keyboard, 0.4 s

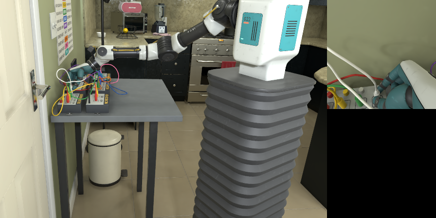R -416 411 1362, -17 79 -59, -96 0 27, 1, tips 15 35 124, 16 57 126, 6 45 63, -10 43 57, -22 42 51. Base. Camera 1338, 2 34 94, 100 -6 0

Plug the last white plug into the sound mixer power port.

> d2 f5 x1 thumb 1 9 -3 index 1 -7 -4 middle 0 0 -1 little -1 0 -1
